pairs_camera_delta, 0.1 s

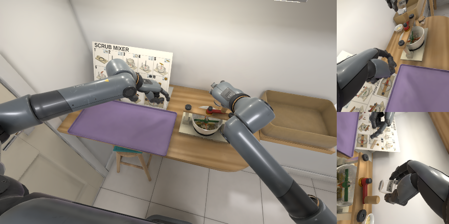R 206 -55 636, 32 2 95, -65 -72 23, 38, tips 17 18 124, 26 72 124, 6 73 125, -13 42 57. L -62 -38 708, 0 62 79, -85 41 -33, 0, tips 35 -78 94, 29 -110 120, 6 -41 65, -13 -37 59. Base. Head 11 53. Camera 710, 0 -61 -80

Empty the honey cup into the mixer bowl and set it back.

R: position x=+50 y=-6 z=+8 rotation rx=-0.1 ry=-0.1 rz=-7.7 grip=-15 thumb thumb_x=+1 thumb_y=+14 thumb_z=-2 index index_x=+0 index_y=-6 index_z=-1 middle middle_x=+0 middle_y=-7 middle_z=-2 ring ring_x=+0 ring_y=-1 ring_z=+1 | L: position x=+0 y=+0 z=+0 thumb thumb_x=+0 thumb_y=-1 thumb_z=+0 index index_x=+0 index_y=+0 index_z=+0 middle middle_x=+0 middle_y=+0 middle_z=+0 ring ring_x=+0 ring_y=+0 ring_z=+0 | base forward=+0 left=+0 turn_left=+0.0 | head pan=-0.2 tilt=+0.0
